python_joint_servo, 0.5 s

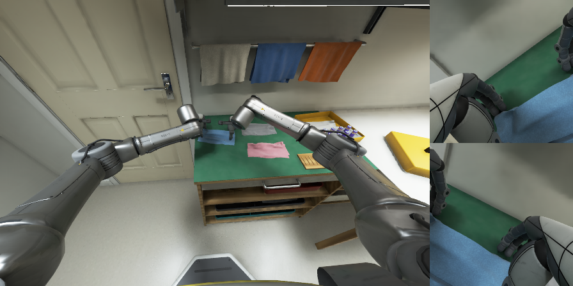R joints 56 40 -49 84 -146 69 -118, 746 -132 20, 10 9 -99, 98 -16 9, 63, tips 12 11 134, 25 90 136, 7 91 135, -11 91 131. L joints 61 29 -66 83 32 -61 67, 772 24 19, 5 -12 -99, -99 13 -7, 52, tips 13 -17 134, 25 -85 136, 6 -85 135, -12 -86 132. Torso joints 665. Base. Head -4 45. Camera 137 -6 566, 70 -4 -72, -6 -100 0
right.servo_j([0.979, 0.690, -0.854, 1.465, -2.556, 1.205, -2.061])
right.gripper.move(0.063)
right.move_thumb(0.012, 0.011, 0.134)
right.move_index(0.025, 0.090, 0.136)
right.move_middle(0.007, 0.091, 0.135)
right.move_ring(-0.011, 0.091, 0.131)
left.servo_j([1.057, 0.502, -1.152, 1.455, 0.562, -1.060, 1.173])
left.gripper.move(0.052)
left.move_thumb(0.013, -0.017, 0.134)
left.move_index(0.025, -0.085, 0.136)
left.move_middle(0.006, -0.085, 0.135)
left.move_ring(-0.012, -0.086, 0.132)
torso.move(0.665)
base.move(0.000, 0.000, 0.000)
head.move(-0.064, 0.792)

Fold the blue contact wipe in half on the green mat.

right.servo_j([0.962, 0.708, -0.863, 1.537, -2.601, 1.223, -2.014])
right.gripper.move(0.076)
right.move_thumb(0.011, 0.003, 0.133)
right.move_index(0.025, 0.095, 0.136)
right.move_middle(0.007, 0.095, 0.135)
right.move_ring(-0.011, 0.095, 0.131)
left.servo_j([1.043, 0.508, -1.152, 1.476, 0.522, -1.058, 1.191])
left.gripper.move(0.066)
left.move_thumb(0.011, -0.007, 0.133)
left.move_index(0.025, -0.088, 0.136)
left.move_middle(0.006, -0.088, 0.135)
left.move_ring(-0.011, -0.089, 0.132)
